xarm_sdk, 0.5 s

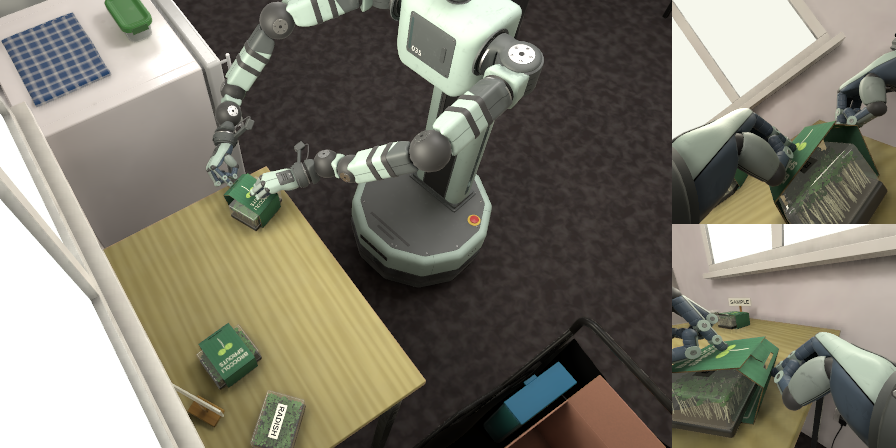R 667 -166 42, 14 81 -57, 97 -1 23, 0, tips 18 37 68, 15 38 104, 5 37 63, -9 34 55. L 649 -89 75, 60 -39 -70, -74 7 -67, 0, tips 18 -37 67, 14 -40 105, 5 -37 62, -8 -34 55. Base. Camera 1060 657 1297, -35 -38 -86, -73 68 0
right.set_servo_cartesian([667.5, -165.6, 42.3, 158.0, -52.1, 107.3])
right.set_gripper_position(0)
right.move_thumb(18.1, 36.6, 67.8)
right.move_index(14.9, 38.4, 103.9)
right.move_middle(4.9, 36.5, 62.7)
right.move_ring(-8.6, 33.9, 55.2)
left.set_servo_cartesian([649.5, -88.8, 75.4, -136.1, -14.4, -108.9])
left.set_gripper_position(0)
left.move_thumb(18.0, -37.0, 67.4)
left.move_index(14.4, -40.1, 104.6)
left.move_middle(5.0, -36.6, 62.5)
left.move_ring(-8.4, -33.7, 55.4)
base.move(0.0, 0.0, 0.0)

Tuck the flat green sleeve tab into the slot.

right.set_servo_cartesian([668.2, -165.9, 42.0, 158.1, -52.2, 107.3])
right.move_thumb(18.1, 37.0, 67.8)
right.move_index(13.7, 42.4, 105.0)
right.move_middle(4.9, 36.0, 63.1)
right.move_ring(-8.6, 33.9, 55.1)
left.set_servo_cartesian([649.8, -89.0, 72.4, -136.5, -14.3, -108.8])
left.move_thumb(18.0, -37.1, 67.3)
left.move_index(13.9, -40.6, 105.1)
left.move_middle(4.8, -35.9, 63.0)
left.move_ring(-8.3, -33.4, 55.5)
base.move(0.0, 0.1, 0.0)
